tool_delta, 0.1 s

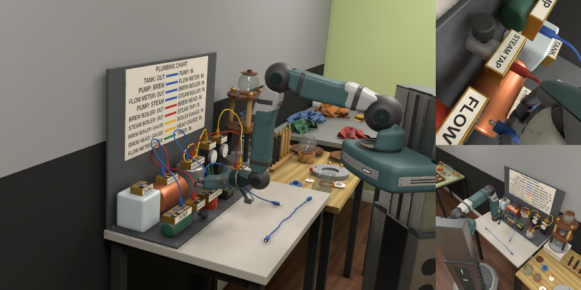R -18 662 1815, -48 26 84, -87 -2 -50, 2, tips 18 34 106, 19 57 108, 7 45 62. Base. Camera 777, 2 27 96, 100 -6 0

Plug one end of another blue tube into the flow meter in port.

R501500500500499500498t500510495i502489494m500500500 B500500500
